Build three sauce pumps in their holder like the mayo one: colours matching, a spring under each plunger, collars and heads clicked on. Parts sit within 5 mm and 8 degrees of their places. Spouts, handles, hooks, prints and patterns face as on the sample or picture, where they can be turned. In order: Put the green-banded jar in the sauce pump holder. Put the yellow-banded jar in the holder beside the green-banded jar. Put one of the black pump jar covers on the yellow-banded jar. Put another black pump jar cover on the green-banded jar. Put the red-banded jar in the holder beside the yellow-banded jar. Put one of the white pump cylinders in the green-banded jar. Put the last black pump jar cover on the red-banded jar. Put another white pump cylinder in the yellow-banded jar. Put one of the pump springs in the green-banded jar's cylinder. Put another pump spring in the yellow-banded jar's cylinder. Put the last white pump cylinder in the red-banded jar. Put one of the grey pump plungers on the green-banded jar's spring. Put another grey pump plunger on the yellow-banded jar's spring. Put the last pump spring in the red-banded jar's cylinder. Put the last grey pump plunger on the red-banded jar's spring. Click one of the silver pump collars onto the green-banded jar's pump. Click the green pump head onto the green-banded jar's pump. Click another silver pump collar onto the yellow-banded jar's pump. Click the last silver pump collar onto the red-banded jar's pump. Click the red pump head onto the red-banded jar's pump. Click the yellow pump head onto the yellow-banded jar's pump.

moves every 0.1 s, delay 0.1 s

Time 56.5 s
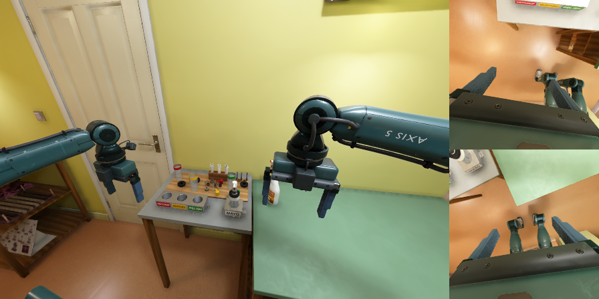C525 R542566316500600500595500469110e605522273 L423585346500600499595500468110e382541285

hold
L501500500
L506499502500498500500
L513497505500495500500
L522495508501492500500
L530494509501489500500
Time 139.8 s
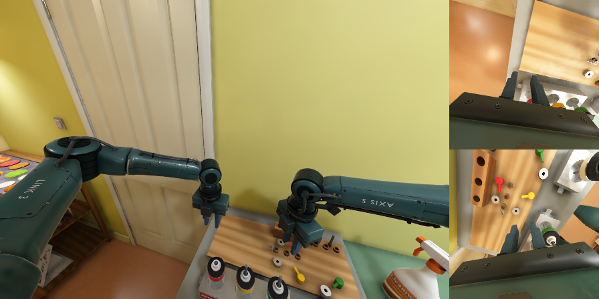C525 R557609322500600500531500405025e612538271 L500615341499600500595501468028e434538326

R558517525500495500500 L560519496e559514509
R559517525500494499500 L560519496e559515504
R559518525501494499500e503507497 L560520497e559518498
R557518524501493500500e500514500 L560520497e558519492
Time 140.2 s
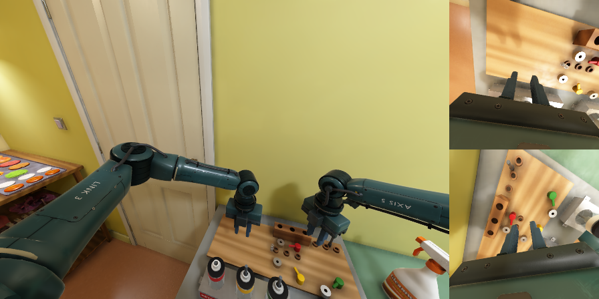C525 R579615331500600499538500407025e616542268 L523622339499600500595501468028e453543328

R551517522500494500500 L553519497e554520489
R539517516 L540517498e541517488
R523512511 L524513500e524511490
R508505505 L509505501
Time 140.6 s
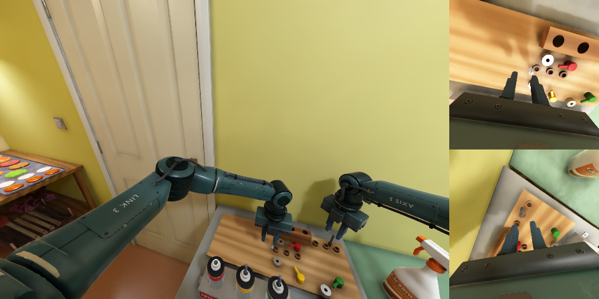C525 R603623341500600499544499410025e614548269 L547631337499600500595501468028e478552322

hold
hold
hold
hold
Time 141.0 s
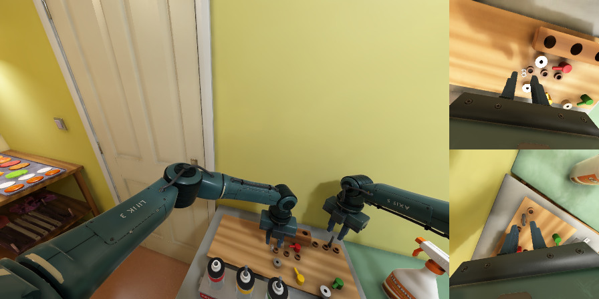C525 R604625341500600500544500410025e614549269 L548633337500600500595500468028e479553322

hold
L500500501
hold
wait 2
L500506500
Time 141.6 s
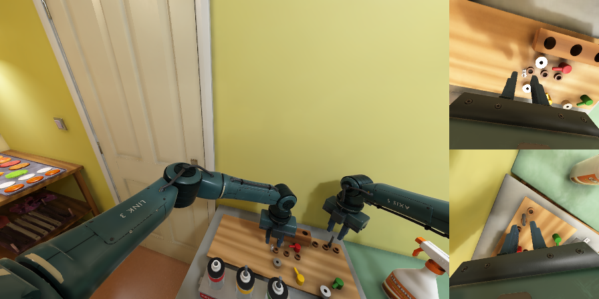C525 R604625341500600500544500410025e614549269 L548633337500600500595500468028e479553322

L500512501
L500513501
L500511500500500500481
L500506499
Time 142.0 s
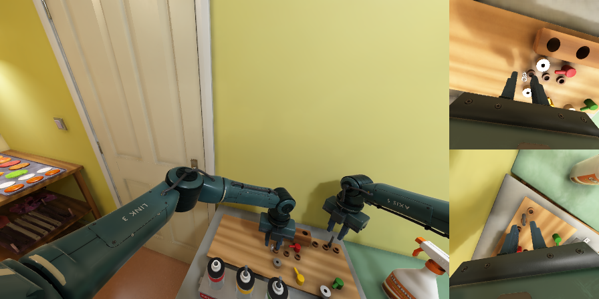C525 R604625341500600500544500410025e614549269 L548637338500600500595500468027e479556322

L500502500
hold
L500497500500500500497
L499484499
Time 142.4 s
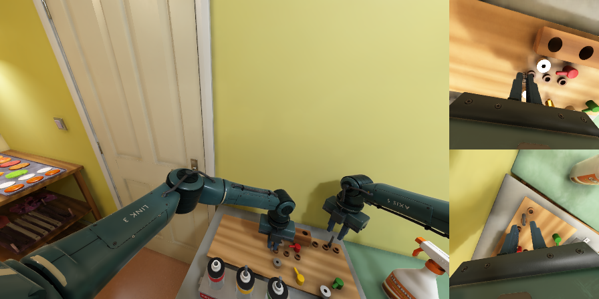C525 R604625341500600500544500410025e614549270 L548638338500600500595500468009e480557321

L496468498
L487454493e478467510
L475449487
R500500500 L462456480
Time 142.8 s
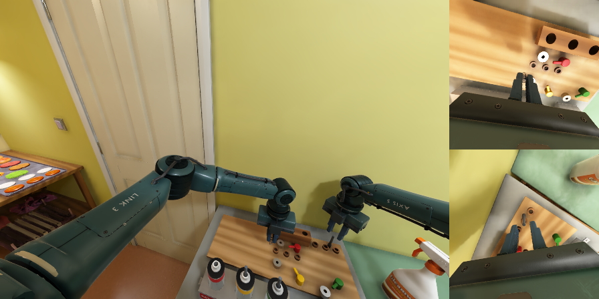C525 R603626341500600500544500410025e613550269 L544624335500600501595500468009e475549324

L452467475
L445476471e445477503
L443484470
L442488469
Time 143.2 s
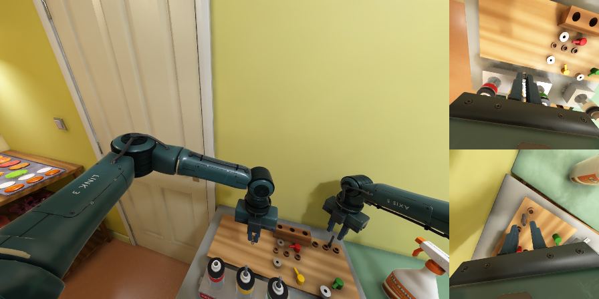C525 R604625341500600499544499410025e614549269 L520608323500600501595500468009e447534327

L444489470
L452494474
L465499481
L481503490
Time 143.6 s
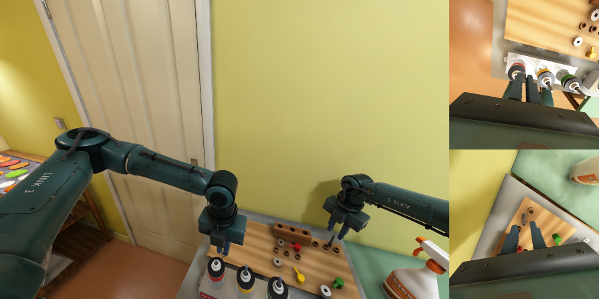C525 R604624341500600500544500410025e614549270 L501605313500600501595500468009e431532325

L493504497
hold
hold
hold
hold
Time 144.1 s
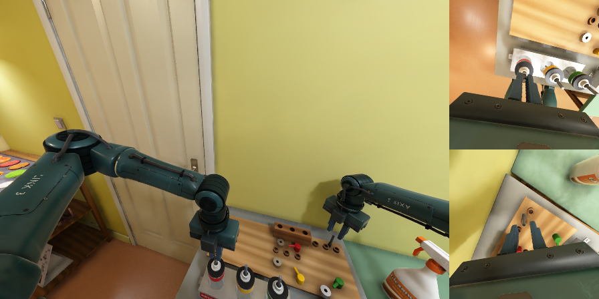C525 R604625341500600500544500410025e614549269 L498606312500600500595500468009e426533323

hold
L501500499
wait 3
L500502499
L500504499
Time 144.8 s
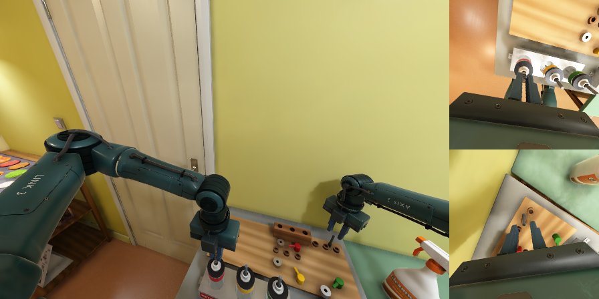C525 R604625341500600500544500410025e614549269 L498606311500600500595500468009e427533323

L500505499
L500504500
L500504500
L500503500
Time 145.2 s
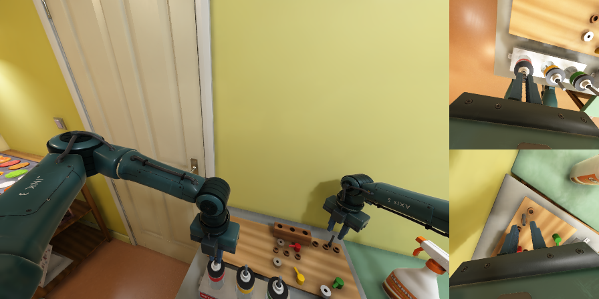C525 R604625341500600500544500410025e614549269 L498608311500600500595500468009e427534324

L500502500e501497500
hold
hold
hold
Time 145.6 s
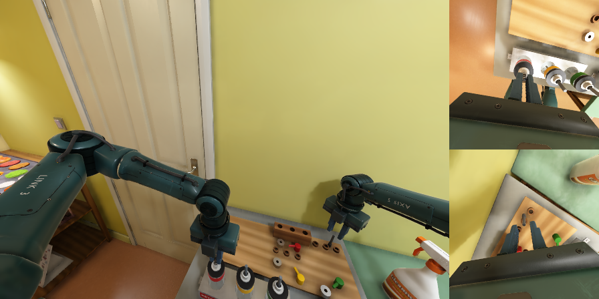C525 R604625341500600500544500410025e614549269 L498609311500600500595500468009e427533324

R500508500 L500504500
R501516500 L500509500
R501518500 L500510500
R500515500501500500481 L500507500
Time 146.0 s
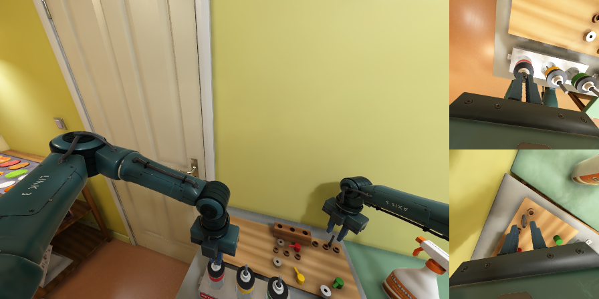C525 R604628341500600499544500410025e613551270 L498611311500600500595500468009e428534324

R500509500 L500503500
hold
R500500501
hold
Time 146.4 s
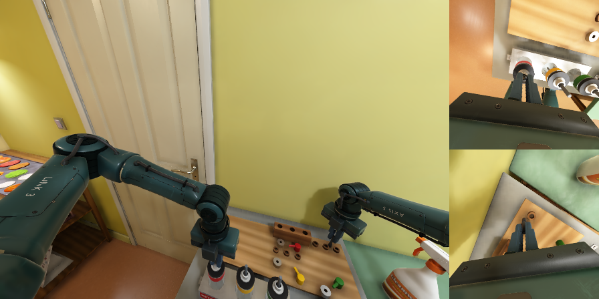C525 R604632341500600500544500410006e612553270 L498612311500600500595500468009e428535324

hold
R500500500500500500497 L500500500500500500515
hold
hold
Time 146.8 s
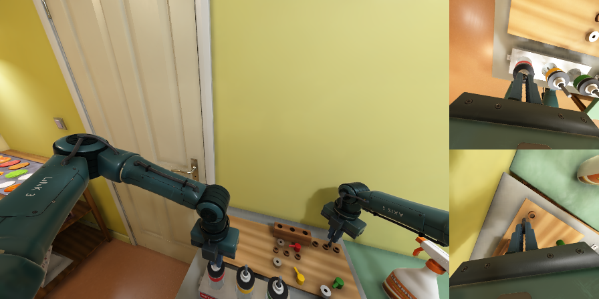C525 R604632342500600500544500410006e612553270 L498612311500600500595500468010e428535324

R500500500500500500505
hold
hold
R500497500 L499499501
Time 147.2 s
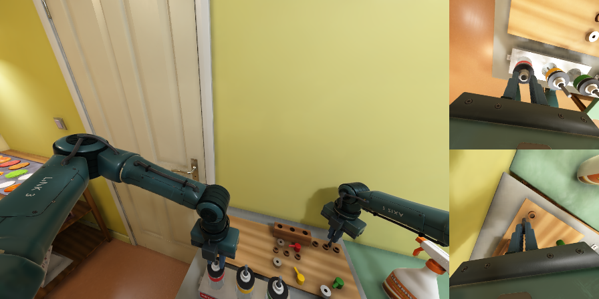C525 R604632342500600500544500410006e612553270 L498612311500600500595500468024e428535324

R500484500 L491492505
R497470499 L481484511
R485458495 L467483520
R472455492 L455486528
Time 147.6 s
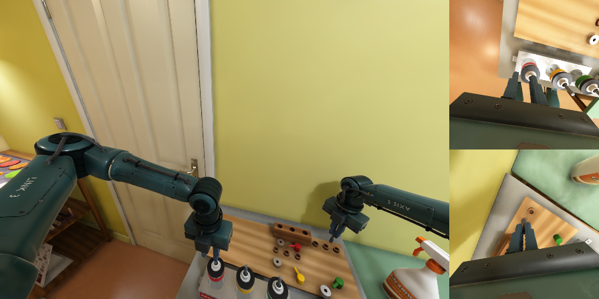C525 R602623341500600501544501410006e614549269 L492608315500600500595500468024e422534322

R457467488 L449489531
R445481484499500500500 L447490531e454501467
R440489483 L447491532e462502468
R440491483 L447491532
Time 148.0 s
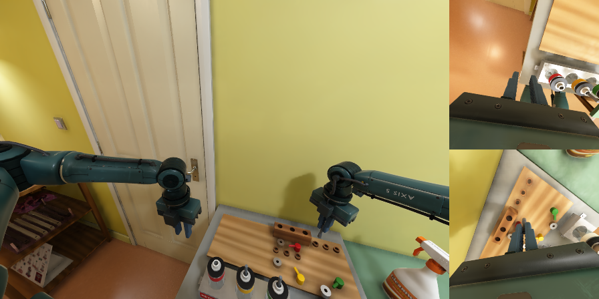C525 R582610335500600500544500410006e615541268 L470603328500600500595500468024e401534310

R439492483 L447492532
R440491483e481489515 L450493530
R440490483 L459497525
R440491483 L470501518
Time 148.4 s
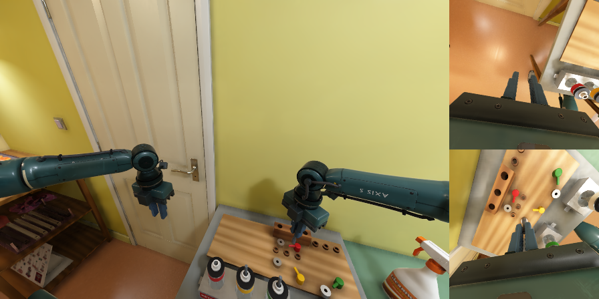C525 R556606328500600500544500410006e609537273 L448600341501600500595499468024e389537297

R440491483 L484501510
R440491483
R440490483
R440490484
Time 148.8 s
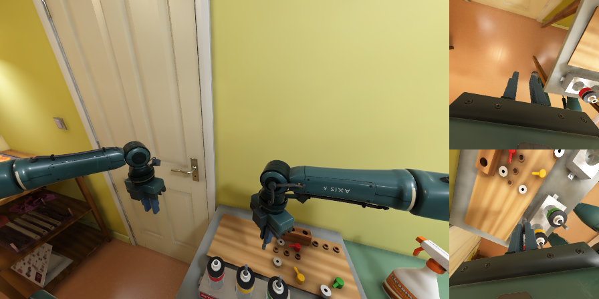C525 R530602320500600500544500410006e596534282 L443600345500600500595500468024e387539295

R440490484
R442492484
R453497486
R466502490
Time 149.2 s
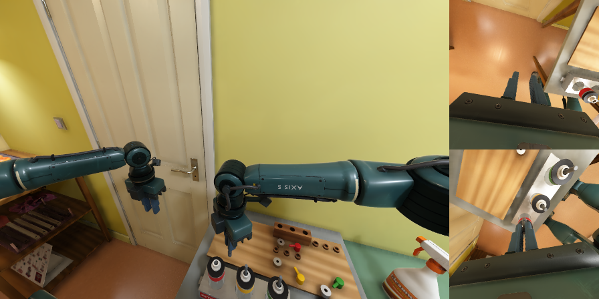C525 R504599313500600500544500410006e577532289 L443600345500600500595500468024e387539295

R482504496
R495503499
R500502500
hold
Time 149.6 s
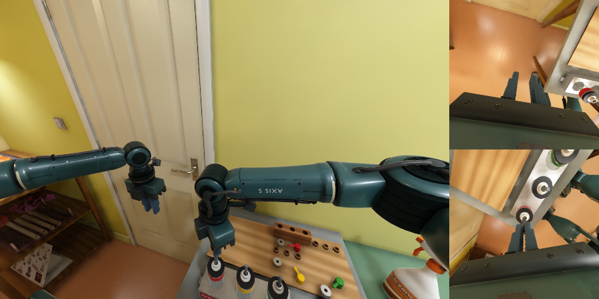C525 R498600311500600500544500410006e570533290 L443600345500600500595500468024e387539295

hold
hold
R500504500
R500509499
R500512499501500499500
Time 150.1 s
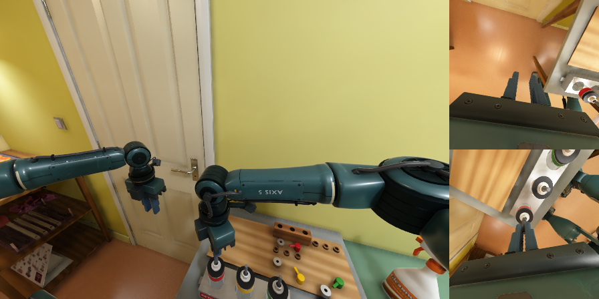C525 R498602311500600500544500410006e570534290 L443600345500600500595500468024e387539295

R500513500
R500515500
R500516500
R500511500
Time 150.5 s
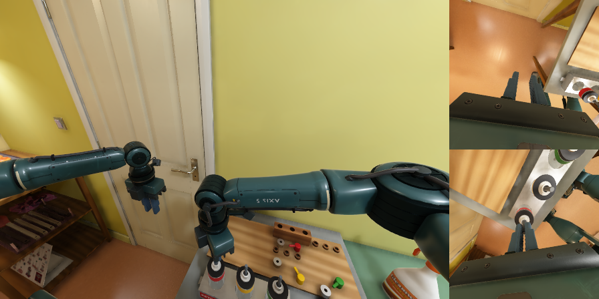C525 R497607311500600501544500410006e569536291 L443600345500600500595500468024e387539295

hold
R501502501
hold
R501501501500500500515
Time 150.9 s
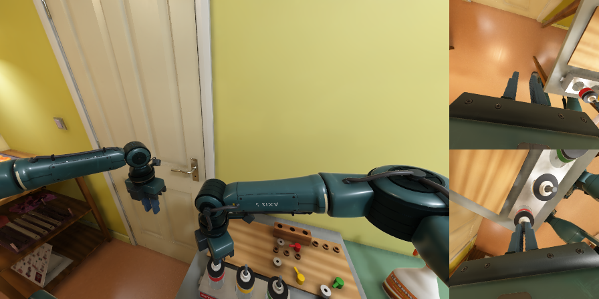C525 R497609311500600501544500410006e569537291 L443600345500600500595500468024e387539295

hold
hold
R500500500
R501499501
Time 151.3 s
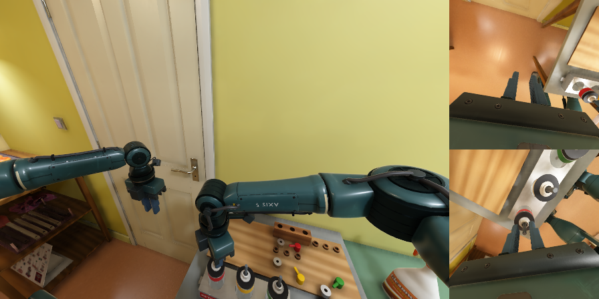C525 R498609311500600501544500410021e569537291 L443600345500600500595500468024e387539295

R509497505
R519496510500498500513
R530504516499487500500
R539513522499476500500
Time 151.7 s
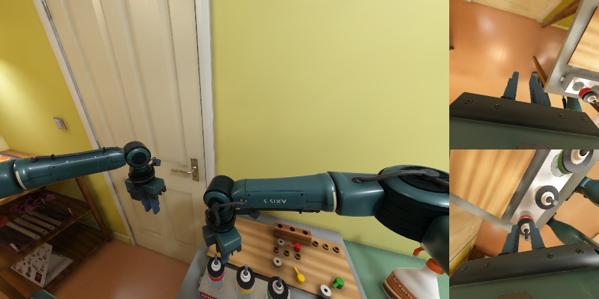C525 R505609316501600500552500414031e575537290 L443600345500600500595500468024e387539295

R545520525500472501500
R548523526500472501500e530512492
R549525526500473500500e525510492
R549525527500474499500e521512493
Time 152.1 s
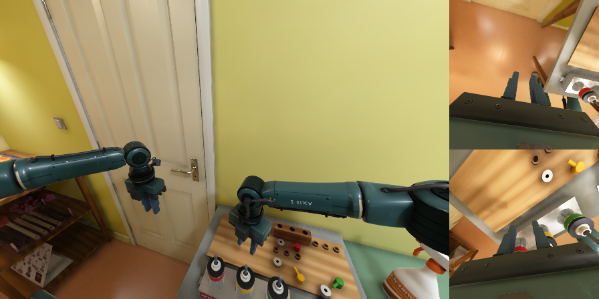C525 R523617325500600500579500438034e584541288 L443600345500600500595500468024e387539295

R549524527500473500500 Le500498500
R549524527500471500500
R545523524500471500500
R540523522500474500500
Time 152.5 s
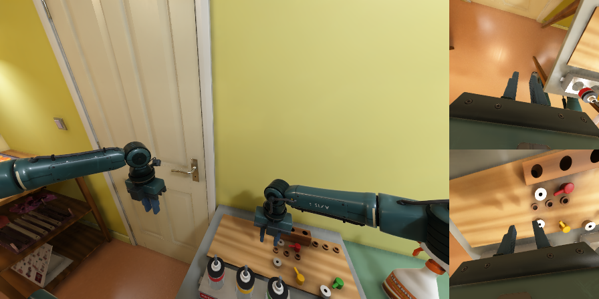C525 R547629338500600500598500480034e593550284 L443600345500600500595500468024e387539295

R532520518501484500500
R524517513501494500500
R514510507
hold
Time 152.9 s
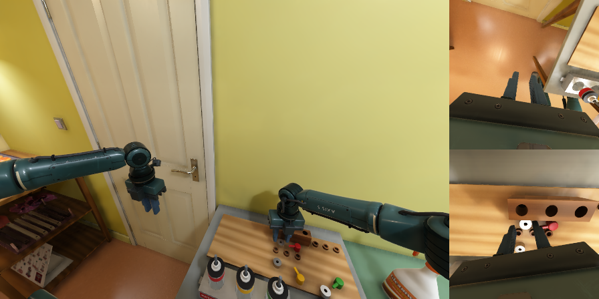C525 R557636344500600500600500494034e594554283 L443600345500600500595500468024e387539295

R499500500500500499500
R499500500
hold
R500501500
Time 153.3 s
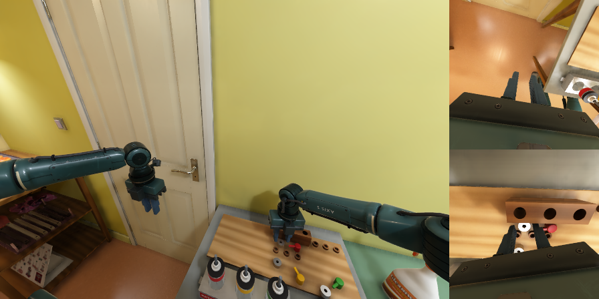C525 R557636344500600500600500494034e594555283 L443600345500600500595500468024e387539295

R499506500
R499511500
R499513500
R500511500500500500478
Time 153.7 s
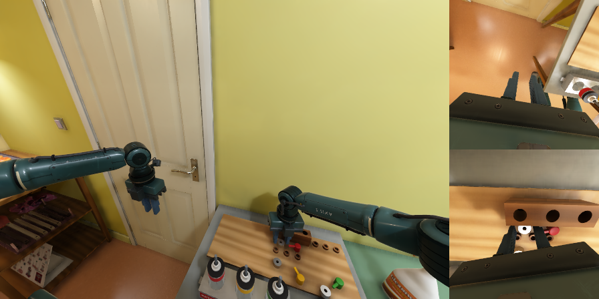C525 R557640344500600500600500494034e593556283 L443600345500600500595500468024e387539295

R500507500
hold
hold
R500498500
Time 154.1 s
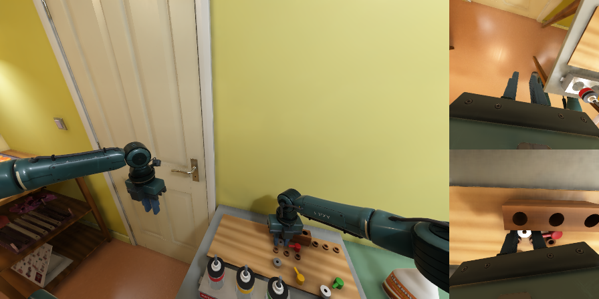C525 R557642344500600500600500494025e592558283 L443600345500600500595500468024e387539295

R499487497
R497473493
R491462483 L500500500
R486457473
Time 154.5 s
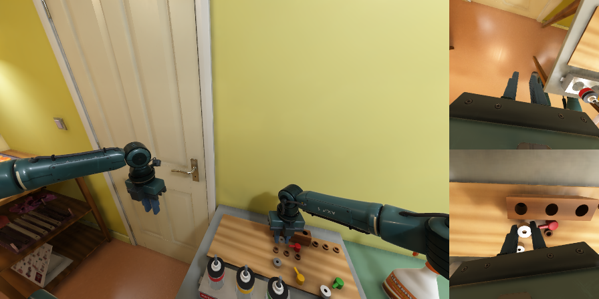C525 R556634342500600500600500494025e594554283 L443600345500600500595500468024e387539295

R483458465
R481460460
R479463458
R479464457
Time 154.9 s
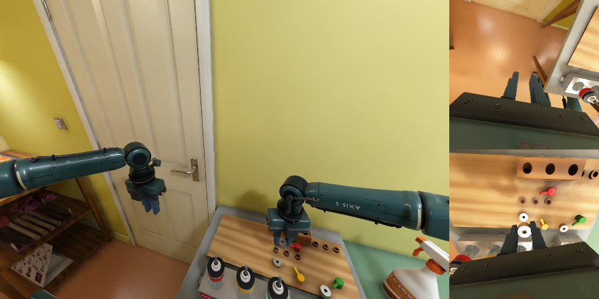C525 R547614324500600501600500494025e604540277 L443601345500600500595500468024e387539295

R479465457
R480467458e505477493
R483475465e501481496
R487485474e499488498
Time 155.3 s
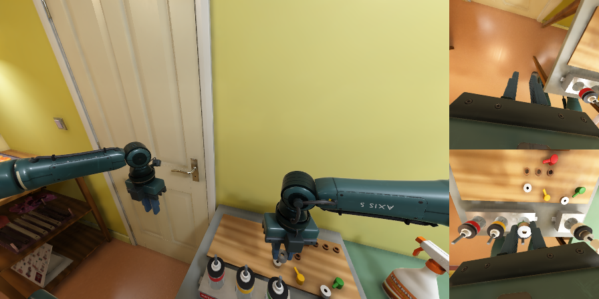C525 R540602308500600501600500494025e606532275 L443600345500600500595500468024e387539295

R492495486
R497501495
hold
hold
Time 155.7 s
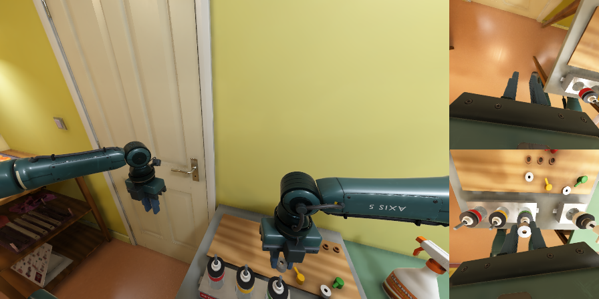C525 R537599303500600500600500494025e606529275 L443600345500600500595500468024e387539295

hold
R499505496
R499510492
R499512491
